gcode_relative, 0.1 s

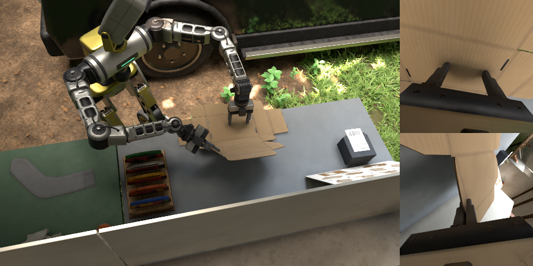R 649 5 912, 85 36 -38, -11 84 54, 2. L 588 245 798, 20 -15 -97, 61 79 0, 77. Base. Camera 994 -538 2146, -32 39 -87, 72 70 5

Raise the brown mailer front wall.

T1 G91 G1 X-7.6 Y5.9 Z5.2 A-2.3 B-2.9 C0.1 S0.0
T2 G91 G1 X0.0 Y0.0 Z0.0 A0.0 B0.0 C0.0 S77.3
